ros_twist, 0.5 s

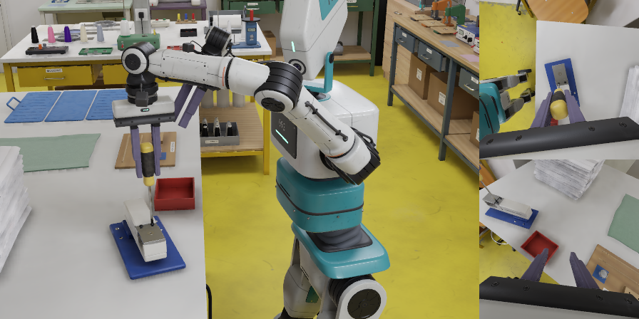R 389 -216 201, 52 16 -84, 29 -96 0, 55. L 522 160 221, 1 0 -100, 100 3 1, 29. Base. Camera 646 1449 791, -23 -89 -39, -97 26 -1

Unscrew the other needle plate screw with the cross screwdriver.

right_twist: {linear: {x: 0.000, y: 0.000, z: 0.000}, angular: {x: 0.00, y: 0.00, z: 0.00}}
right_gripper: {position: 0.055}
left_twist: {linear: {x: 0.000, y: -0.005, z: 0.009}, angular: {x: 0.00, y: 0.01, z: -1.78}}
left_gripper: {position: 0.010}
cmd_vel: {linear: {x: 0.000, y: 0.000}, angular: {z: 0.000}}
